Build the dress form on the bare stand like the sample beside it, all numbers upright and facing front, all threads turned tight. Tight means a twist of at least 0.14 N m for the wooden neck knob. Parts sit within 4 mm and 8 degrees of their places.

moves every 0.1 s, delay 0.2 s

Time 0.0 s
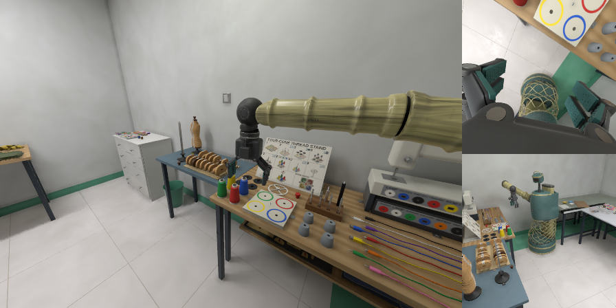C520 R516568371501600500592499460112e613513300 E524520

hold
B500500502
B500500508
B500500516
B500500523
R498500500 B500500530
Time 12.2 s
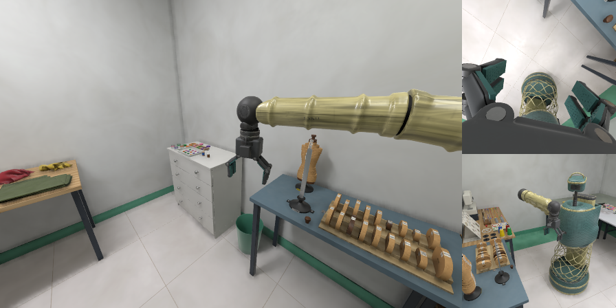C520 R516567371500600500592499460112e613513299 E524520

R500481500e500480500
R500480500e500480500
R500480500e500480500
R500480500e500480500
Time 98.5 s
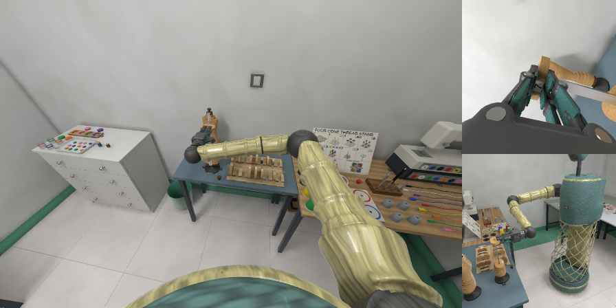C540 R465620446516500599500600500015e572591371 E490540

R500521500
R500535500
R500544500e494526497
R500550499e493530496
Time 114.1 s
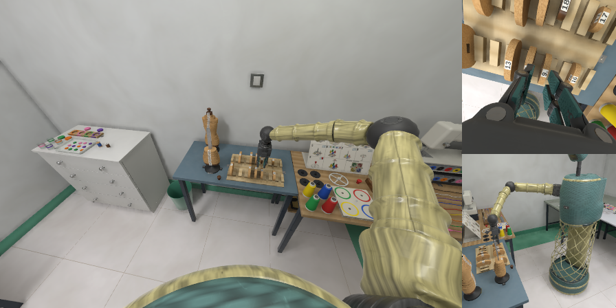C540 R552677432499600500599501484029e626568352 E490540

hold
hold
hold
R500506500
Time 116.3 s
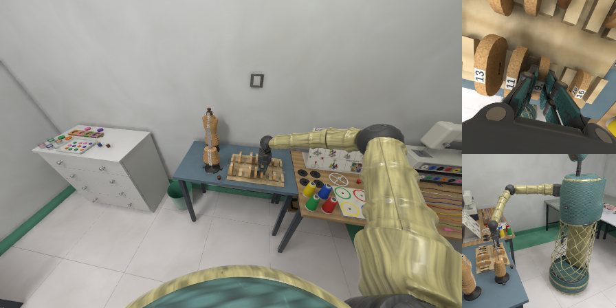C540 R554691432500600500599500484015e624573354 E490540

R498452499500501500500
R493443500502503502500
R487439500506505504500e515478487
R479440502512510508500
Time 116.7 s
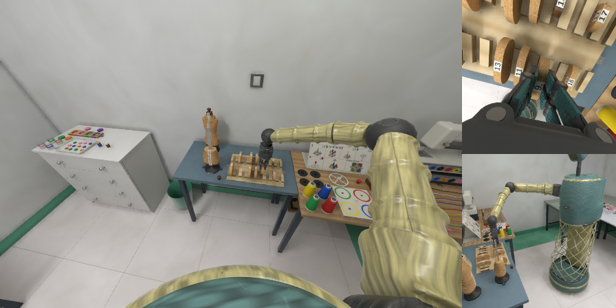C540 R553673433499600501599501483015e629564350 E490540

R472446502517515513500
R468453503521518515500
R468460503522519516500
R468465503522519516500e512498489
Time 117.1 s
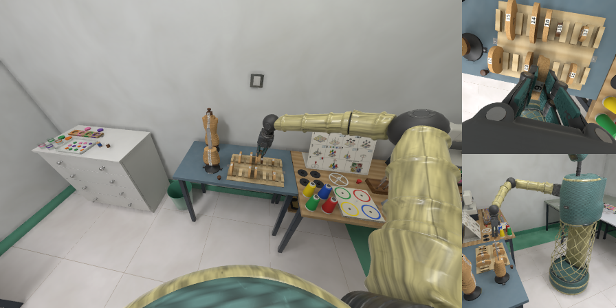C540 R543648434487596523593520468015e637556342 E490540

R468469503521518515500e510512494
R467471504521517515500e503517501
R466474504521517515500
R464474504521518515500
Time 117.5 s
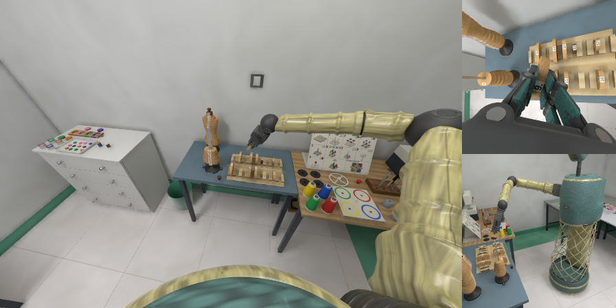C540 R530632435478579557573552456015e641558340 E490540

R461474505522519515500
R459475506523519516500e469526527
R457477506524519516500e459530532
R456479506524520516500e447528536
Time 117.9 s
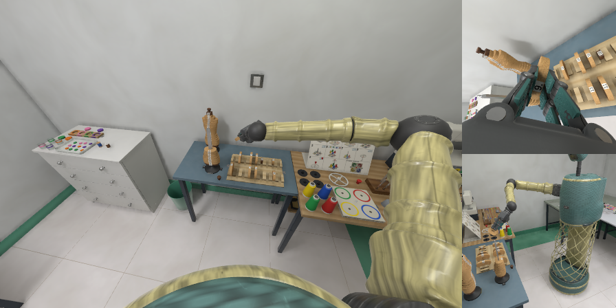C540 R514621437482552583545580460015e632566348 E490540

R455480506524520516500e436528537
R450483506522519514500e429526536
R444487507520517512500
R445493508515513509500
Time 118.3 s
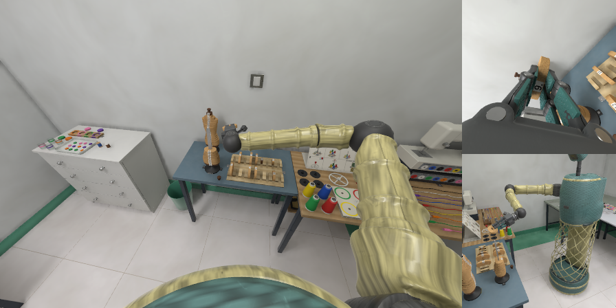C540 R495611440501518598514597482015e606577363 E490540

R450500508509507506500e436516517
R461506507504503503500e454513510
R472510506e469512505
R481513505e478510503
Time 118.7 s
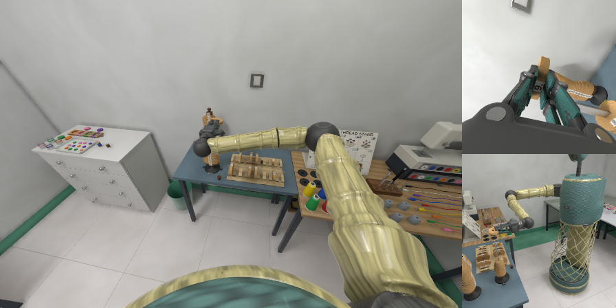C540 R473608443515501599500600499015e580583371 E490540

R488513503
R494511501500500499500
hold
hold
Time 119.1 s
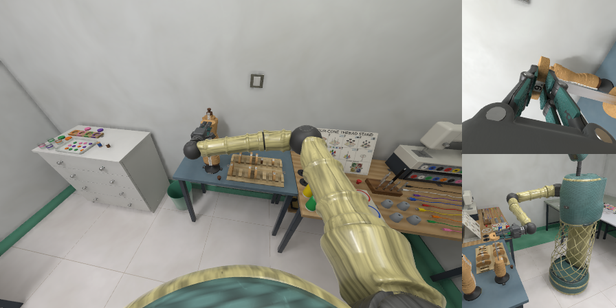C540 R465614445516500599500600500015e573586372 E490540

R499500499
hold
R499501500
R500502500
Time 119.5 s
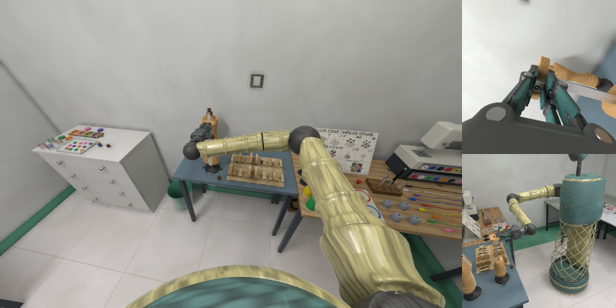C540 R465614445516500599500600500015e572586372 E490540

R500503500
R500504500
R499505500
R499506500
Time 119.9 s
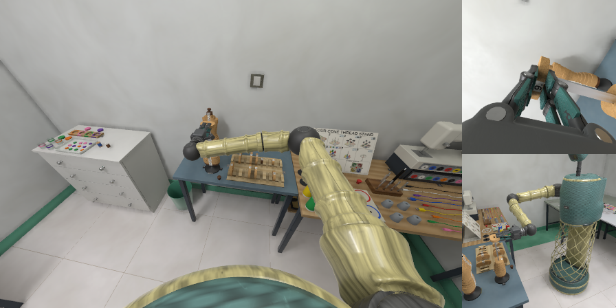C540 R465615445516500599500600500015e572587372 E490540

R500506500
R500506499
R500505499
R500505500
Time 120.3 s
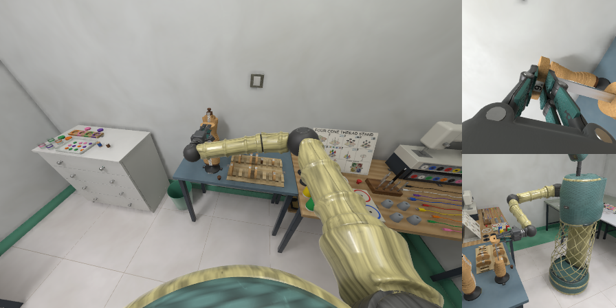C540 R465618445516500599500600500015e572588372 E490540

R500505500
hold
hold
hold
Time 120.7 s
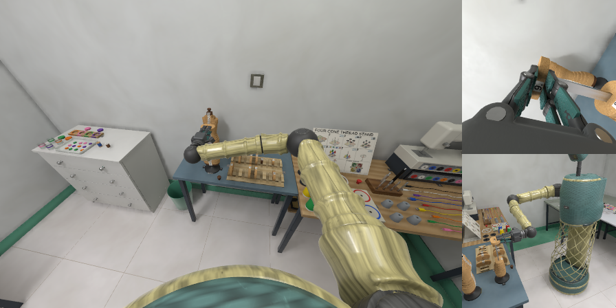C540 R465620445516500599500600500015e571589372 E490540

R500507500
R500516500
R499527499
R499536499e495521498
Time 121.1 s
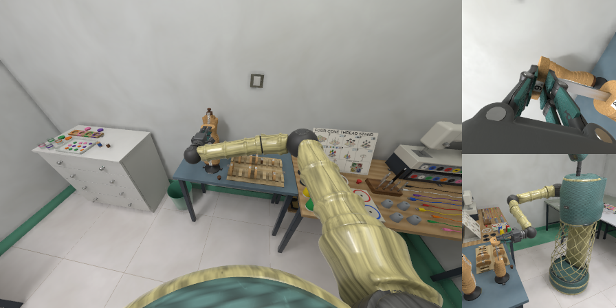C540 R465622445516500599500600500015e571591372 E490540

R500543499e494527497
R500544499e495527496
R499541499
R499536500
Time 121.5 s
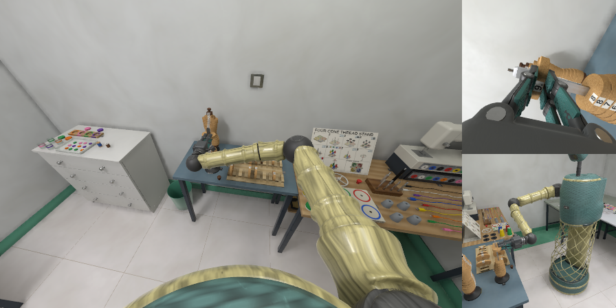C540 R465639445516500599500600500015e568601370 E490540

R499527499
R500517499500500500510
R500507499500499500507
hold
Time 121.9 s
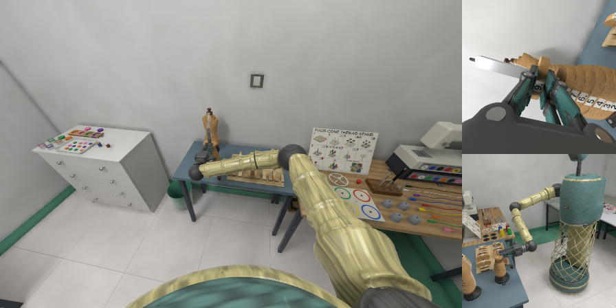C540 R465653445516500599500600500015e566608369 E490540

R500499500
hold
hold
hold
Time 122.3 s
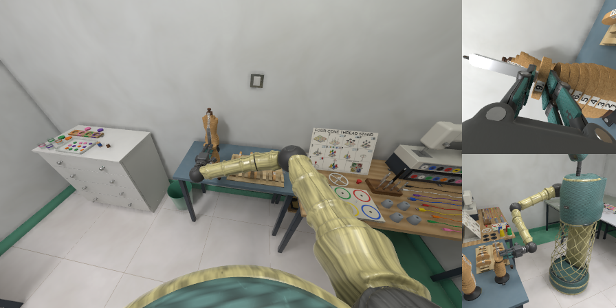C540 R465654445515500599500600500022e566608369 E490540

hold
hold
R500499500
hold
hold
R500500500
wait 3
R498502489
R499503479
R513498474499500499500
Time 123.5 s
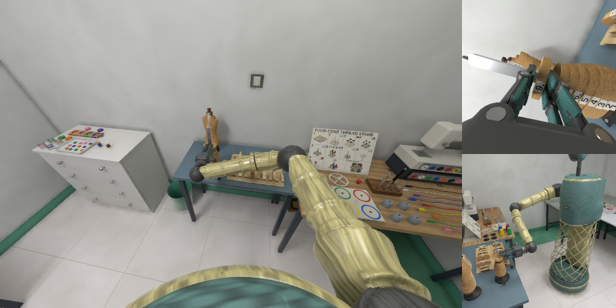C540 R465654445516500599500600500022e566608369 E490540

R532492477497500498506
R548492491490499494500e551482496
R556496506483497490500e559474493
R554499515478495488500e560469490
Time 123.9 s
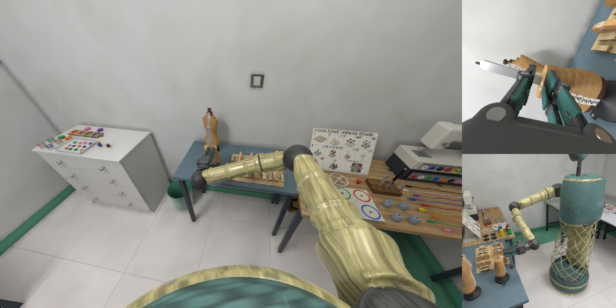C540 R477653435515507599505600493029e580604368 E490540

R548503517474493487500
R542505517472491488500
R540505517471488489500
R538507516472486490500e538470485
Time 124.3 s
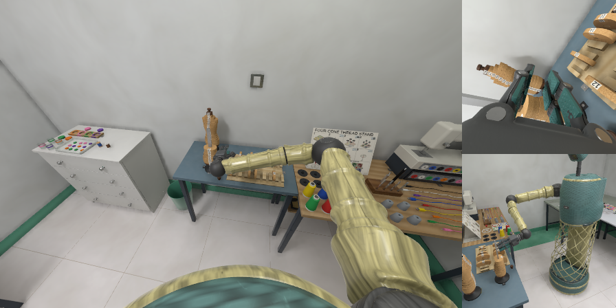C540 R496654441510535593523590463028e603589364 E490540

R535507516473484491500
R532508516475482492500
R528506515478482493500
R525507512480482494500e508483495
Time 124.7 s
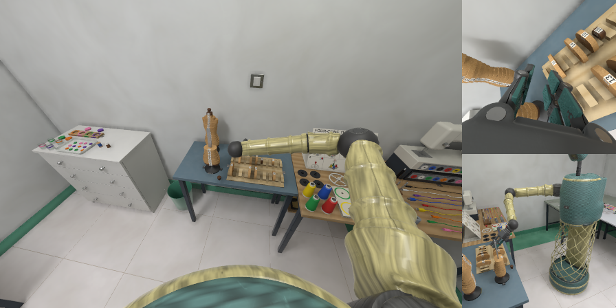C540 R512657449499569573547564440029e617577358 E490540

R524507512481482494500e504489497
R522507511482481493500e498496501
R521507511483481493500
R520509510484480493500
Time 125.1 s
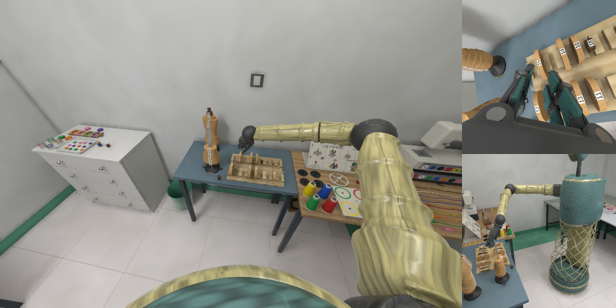C540 R524660455491587548570540440029e619570357 E490540

R521510511484479492500
R525513514483477491500
R529516517483476490500
R532523519486480491500
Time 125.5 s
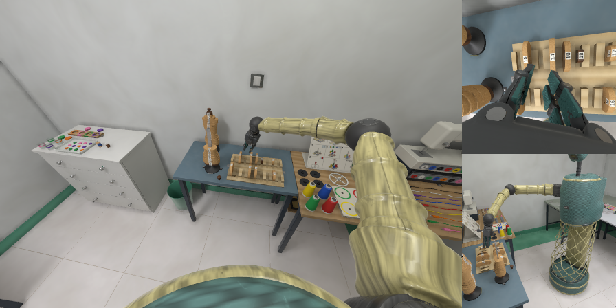C540 R533665460491597521589518458029e612574361 E490540

R533528519490484493500
R525527514495491495500
R513521508499497497500
R504511502
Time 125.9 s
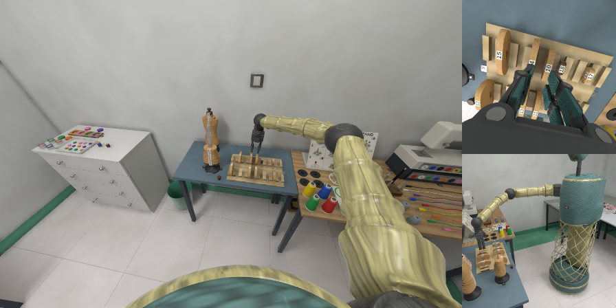C540 R547675468498600500599502483029e599583365 E490540

hold
hold
hold
R500506501
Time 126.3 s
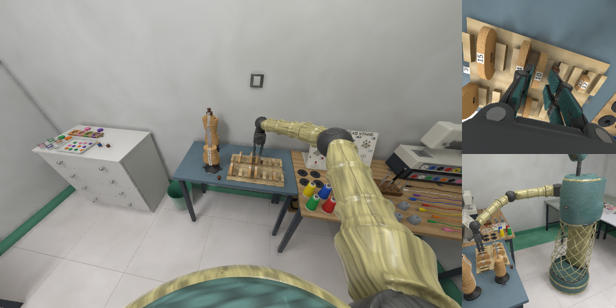C540 R549679470500600500599500484029e598585366 E490540

R499513501
R499519500
R499520500
R499517499
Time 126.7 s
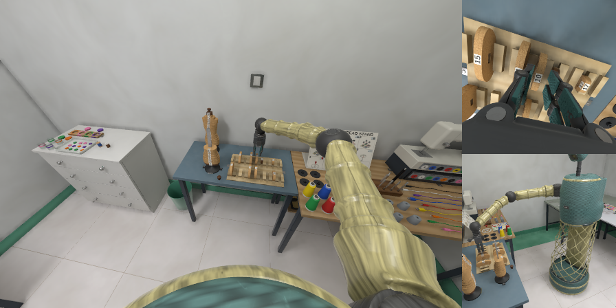C540 R549683470500600500599500484029e596588366 E490540

R499510499
R500504500
hold
hold
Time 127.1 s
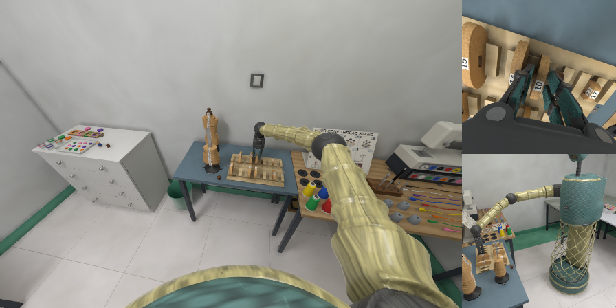C540 R549690470500600500599500484029e595591366 E490540

R499499499500500500471
hold
R500499500
hold
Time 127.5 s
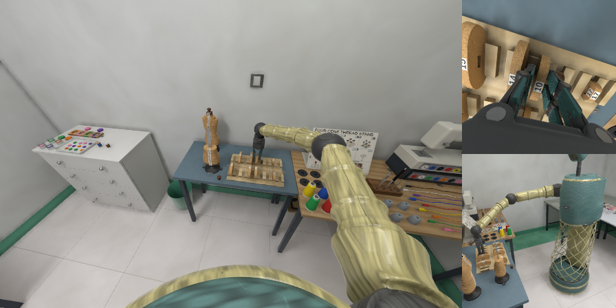C540 R549690470500600500599500484015e595591366 E490540

hold
hold
R499489499
R499477499
R500463500
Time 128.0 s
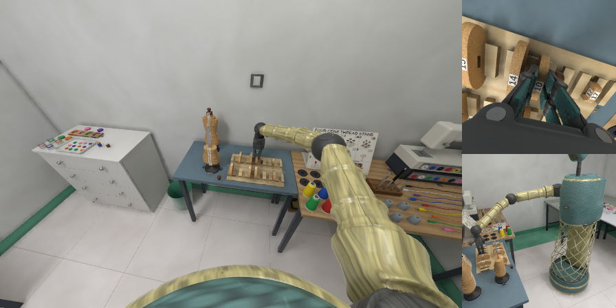C540 R549690470500600500599500484015e596590366 E490540

R499454499
R494446496502502502500
R489442493505505504500
R482442489511510508500
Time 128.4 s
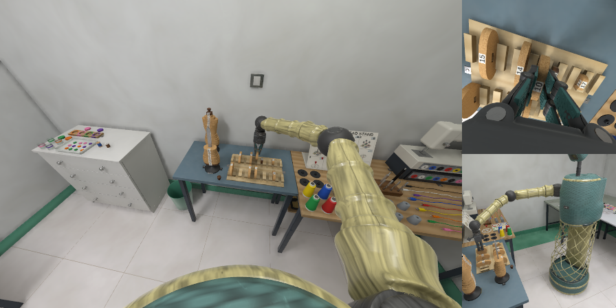C540 R549673470500600501599501484015e602579365 E490540

R477446486516514512500e546476478
R474454485519517515500e547481474
R473462486520518516500e540483475
R473468487520517515500e532490479
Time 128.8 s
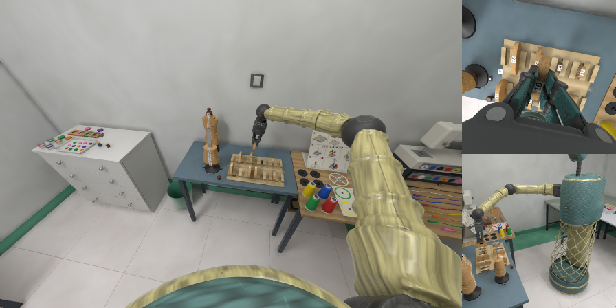C540 R541649465488597521593518469015e620567356 E490540

R473471487519516514500
R473474487518515513500
R473476487518515513500
R472478488517515513500e506510497
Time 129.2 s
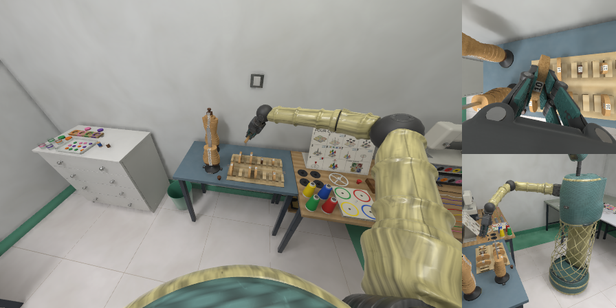C540 R529634459478582553576548456015e630563349 E490540

R472478488518515513500e501516501
R469478488520517513500e495522506
R465477487521518514500e484525513
R462477487522519515500e474529519
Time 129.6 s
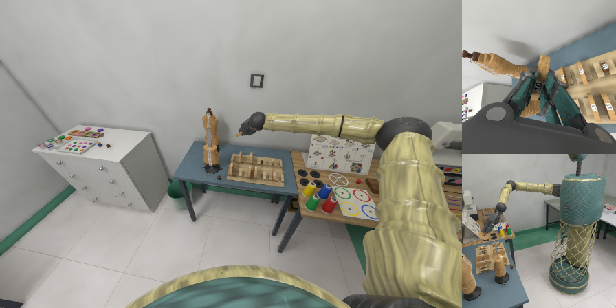C540 R517624453479560577554573458015e631568349 E490540

R460478488523519515500
R458480489523519515500
R455484489522519515500
R450486490519517513500e433525528
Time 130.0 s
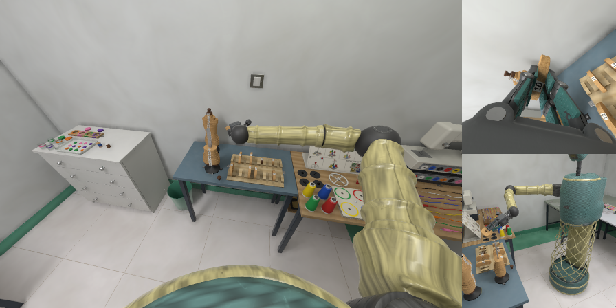C540 R501615448493528596524594474015e615581359 E490540

R446489492516515511500e428524525
R450496495511510507500
R457504499506506503500
R469508502
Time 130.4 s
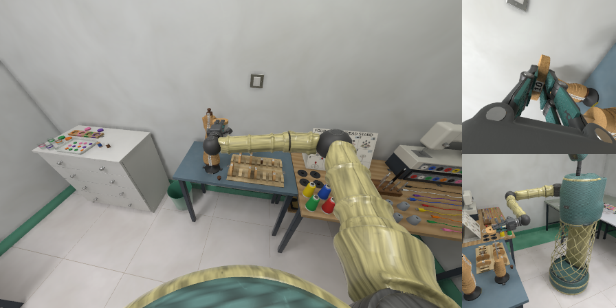C540 R479608443513503599501600497015e587589369 E490540

R477512502
R486513502
R492511502
R496506501
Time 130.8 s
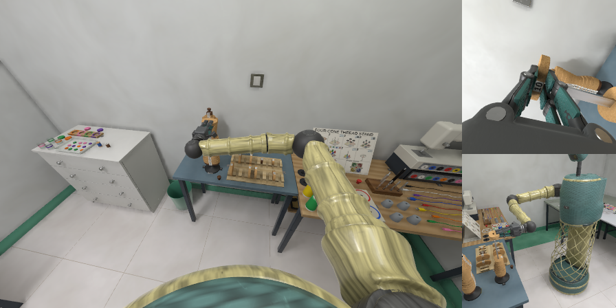C540 R466611444516500599500600500015e575591371 E490540

hold
hold
hold
R500500500
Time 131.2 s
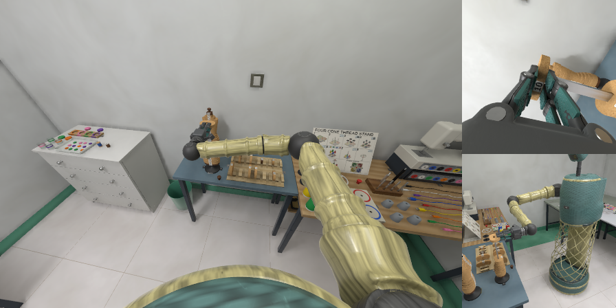C540 R465614444516500599500600500015e573592371 E490540

R500501501
R500503500
R500505500
R500505500
R500505500
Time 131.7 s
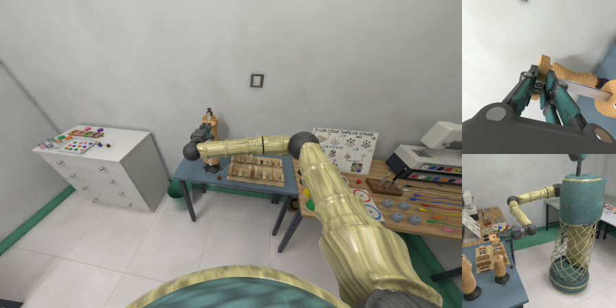C540 R465615445516500599500600500015e573593371 E490540

R500505499
R500506499
R500506499e500507499
R499506500
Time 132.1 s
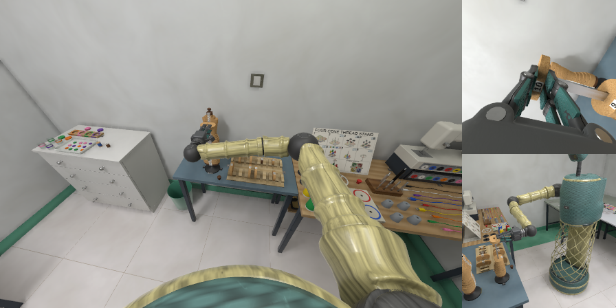C540 R465618445516500599500600500015e573594371 E490540

R500505500
R500503499
hold
hold
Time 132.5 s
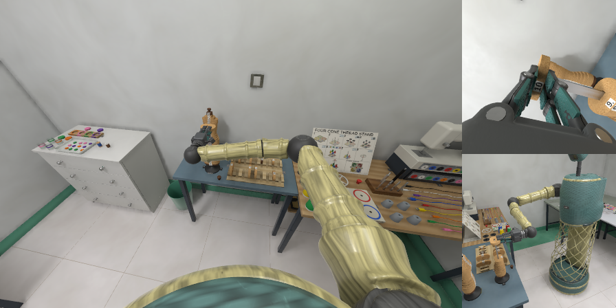C540 R465620445516500599500600500015e573596371 E490540

R499499500
hold
hold
R500509500
R500520500
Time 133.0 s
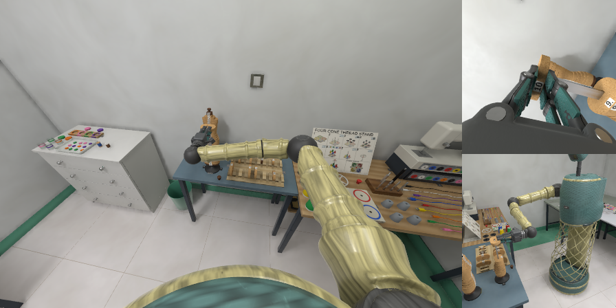C540 R465620445516500599500600500015e573596371 E490540

R500534500
R500544500e496525496
R500548500
R500545500
